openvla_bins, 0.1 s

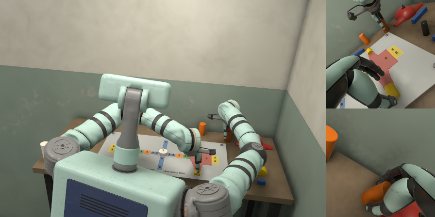R 299 123 1395, -4 89 46, 47 -39 79, 35, tips 13 14 105, 18 62 105, 3 61 105. L 135 216 1144, 14 89 43, -15 45 -88, 45, tips 13 -10 104, 18 -68 106, 3 -68 105. Base. Camera 760, 4 -89 -45

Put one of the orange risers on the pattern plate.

128 128 128 128 128 128 86 128 129 128 128 127 128 128 127 128 128 127 128 128 128 128 146 128 128 128 128 128 128 128 128 128 128 128 128
